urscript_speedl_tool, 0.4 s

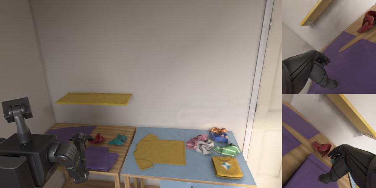R -496 979 1452, 5 97 24, 21 -24 95, 57, tips 13 4 105, 18 74 106, 3 75 105, -10 75 102, -23 76 91. L -826 980 1441, 0 97 24, -1 24 -97, 57, tips 13 -4 105, 18 -74 106, 3 -74 105, -10 -75 102, -23 -76 91. Base. Camera 1906, -2 36 93, 100 5 0

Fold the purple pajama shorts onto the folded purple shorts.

speedl(in_tool([-0.001, 0.001, 0.001, 0.00, 0.00, 0.00]), a=5) # right
rq_move(74) # right
set_thumb([0.000, 0.000, 0.000]) # right
set_index([0.000, 0.000, 0.000]) # right
set_middle([0.000, 0.000, 0.000]) # right
set_ring([0.000, 0.000, 0.000]) # right
set_little([0.000, 0.000, 0.000]) # right
speedl(in_tool([0.001, -0.001, 0.001, 0.00, 0.00, 0.00]), a=5) # left
rq_move(74) # left
set_thumb([0.000, 0.000, 0.000]) # left
set_index([0.000, 0.000, 0.000]) # left
set_middle([0.000, 0.000, 0.000]) # left
set_ring([0.000, 0.000, 0.000]) # left
set_little([0.000, 0.000, 0.000]) # left
set_base([0.212, 0.074, 0.029])
